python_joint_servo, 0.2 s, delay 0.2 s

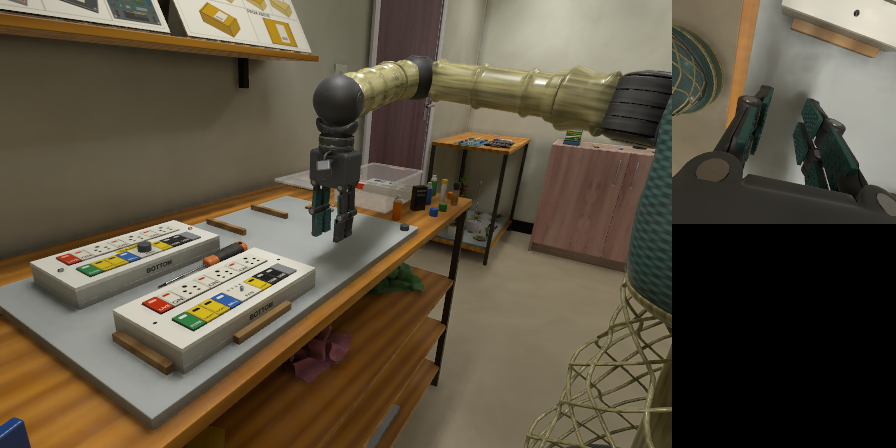R joints 100 63 76 117 92 84 10, 652 -305 873, 0 0 -100, 68 -73 0, 36. Torso joints 566. Base. Camera 841 389 1138, -26 -91 -34, -97 25 5
arm.servo_j([1.754, 1.091, 1.329, 2.036, 1.611, 1.463, 0.183])
arm.gripper.move(0.036)
torso.move(0.566)
base.move(0.000, 0.000, 0.000)

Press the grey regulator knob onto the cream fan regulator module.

arm.servo_j([1.796, 1.289, 1.296, 2.193, 1.594, 1.494, 0.143])
